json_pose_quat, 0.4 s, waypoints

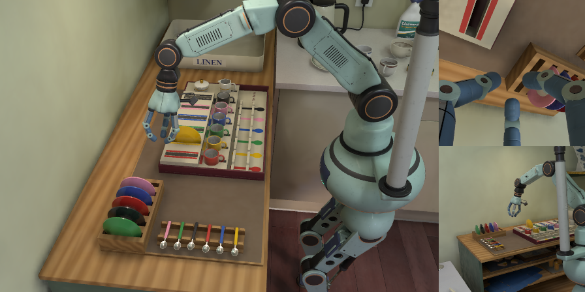R 606 158 166, 12 25 -96, 0 97 26, 28, tips 0 -22 147, 19 11 146, -19 11 146. Base. Camera 315 1126 940, 9 -77 -63, -99 -12 0
{"arm": {"position": [0.606, 0.158, 0.166], "rotation": [0.060, 0.008, 0.990, 0.129], "gripper": 0.028, "thumb": [0.000, -0.022, 0.147], "index": [0.019, 0.011, 0.146], "middle": [-0.019, 0.011, 0.146]}, "base": [0.000, 0.000, 0.000]}

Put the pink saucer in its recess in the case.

{"arm": {"position": [0.649, 0.283, 0.151], "rotation": [0.063, 0.011, 0.992, 0.108], "thumb": [0.000, -0.023, 0.147], "index": [0.020, 0.011, 0.146]}}
